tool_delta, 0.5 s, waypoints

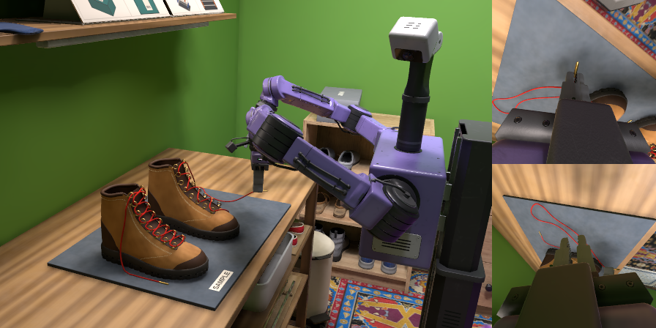R 31 497 1578, -37 90 -22, 92 34 -18, 14. L 56 562 1368, -1 100 1, 3 1 -100, 3. Base. Camera 671, 1 34 94, 100 -4 0

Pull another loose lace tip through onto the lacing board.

R395497561499469498500 L481640449503497436497 B500500499
